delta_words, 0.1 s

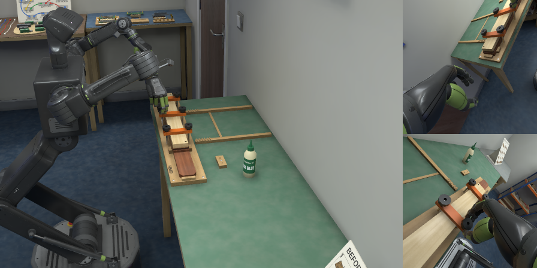R -174 812 1682, 0 100 0, 45 0 -89, 25, tips 14 26 124, 24 67 125, 6 65 124, -10 43 56, -22 42 51. L -296 764 2107, 0 100 0, -92 0 40, 37, tips 15 -21 124, 23 -73 125, 6 -73 125, -10 -40 66, -22 -39 60. Base. Camera 916, 0 48 87, 100 0 0

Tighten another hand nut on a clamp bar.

R right 2 cw 16 open 6t500496500i500503500m500504500r500500500l500500500 L right 1 tipaway 0 close 1t500500500i500500500m500500500r500500500l500500500 B500500500
